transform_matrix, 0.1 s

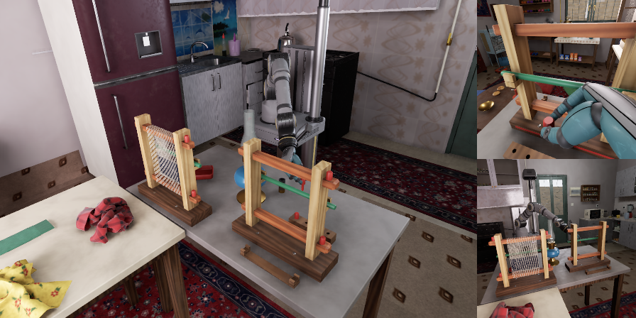R 527 462 988, 0 71 -70, 100 -3 -4, 5, tips 13 26 104, 13 49 105, 5 38 53. Base. Camera 1285 913 1532, -64 -61 -47, -67 74 -4
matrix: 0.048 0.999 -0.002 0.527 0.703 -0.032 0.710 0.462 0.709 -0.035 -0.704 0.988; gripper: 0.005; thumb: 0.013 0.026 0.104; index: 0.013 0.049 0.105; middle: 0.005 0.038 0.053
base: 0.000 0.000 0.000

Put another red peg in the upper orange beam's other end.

matrix: 0.061 0.998 -0.006 0.532 0.702 -0.038 0.711 0.435 0.709 -0.048 -0.703 1.064; gripper: 0.000; thumb: 0.015 0.038 0.101; index: 0.015 0.037 0.101; middle: 0.005 0.037 0.053
